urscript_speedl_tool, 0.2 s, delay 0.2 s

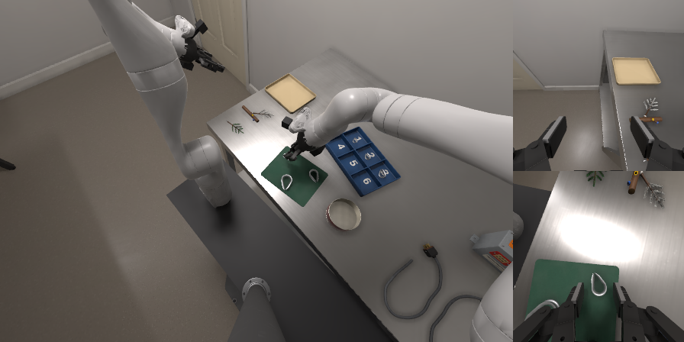R 125 626 381, -29 93 21, 58 -1 82, 42. L -153 517 690, 62 68 40, 59 -6 -81, 85. Camera 685, 0 90 43, 100 0 0

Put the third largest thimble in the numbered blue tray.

speedl(in_tool([-0.024, 0.003, 0.051, 0.00, 0.00, 0.00]), a=5) # right
rq_move(129) # right
speedl(in_tool([0.000, 0.000, 0.000, 0.00, 0.00, 0.00]), a=5) # left
rq_move(0) # left
